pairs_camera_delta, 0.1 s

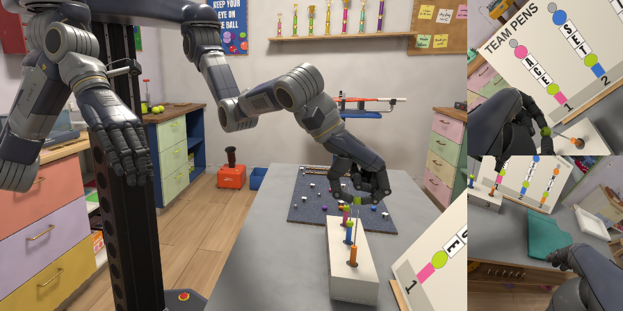R -186 22 526, 2 96 28, 75 17 -64, 96, tips 15 -12 123, 21 106 124, 4 106 125, -13 107 122, -28 104 102. L 224 89 545, 2 96 28, -97 -5 24, 3, tips 17 -33 107, 19 -58 108, 7 -44 68, -10 -41 61, -22 -40 55. Base. Camera 412, -2 -96 -28

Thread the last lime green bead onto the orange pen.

R: position x=+0 y=+0 z=+0 rotation rx=+0.0 ry=+0.0 rz=+0.0 | L: position x=+2 y=+8 z=-1 rotation rx=+0.0 ry=-0.2 rz=-0.1 grip=-3 thumb thumb_x=+0 thumb_y=-2 thumb_z=-1 index index_x=+0 index_y=+3 index_z=-2 middle middle_x=+0 middle_y=+0 middle_z=+0 ring ring_x=+0 ring_y=+0 ring_z=+0 little little_x=+0 little_y=+0 little_z=+0 | base forward=+0 left=+0 turn_left=+0.0
